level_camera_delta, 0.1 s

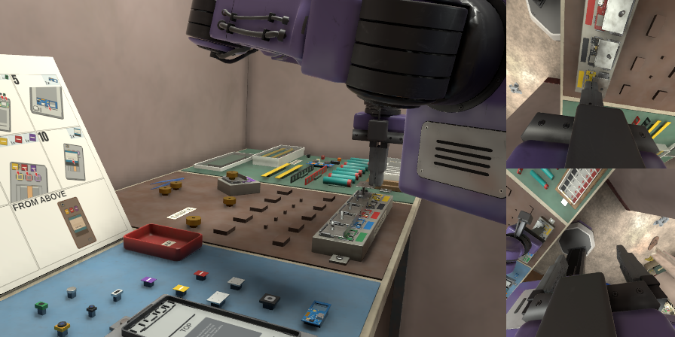R 437 -56 926, 0 100 0, 86 0 51, 94. L 240 193 834, 0 100 0, -91 0 41, 0. Base. Camera 252, 1 21 98, 100 -3 0

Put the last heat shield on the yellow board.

R500500500 L500505499500500500501 B500500500
